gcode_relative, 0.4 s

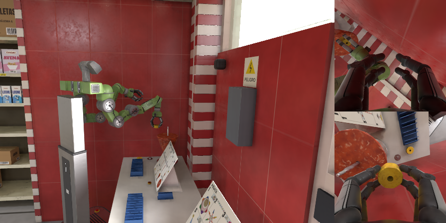R 617 -228 361, -3 2 -100, -54 84 4, 40, tips 19 -28 146, 18 28 146, -18 29 146, -18 -28 146. L 544 -83 638, 89 -30 -35, 45 38 81, 23, tips 19 19 146, 18 -20 147, -18 -20 147, -18 20 147. Base. Camera -835 -1679 864, 73 66 -17, 67 -74 1

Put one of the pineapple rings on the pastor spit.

T1 G91 G1 X33.7 Y-27.9 Z33.2 A-0.4 B-0.2 C11.9 S25.3
T2 G91 G1 X0.2 Y-0.3 Z-0.1 A0.0 B0.0 C0.0 S23.0
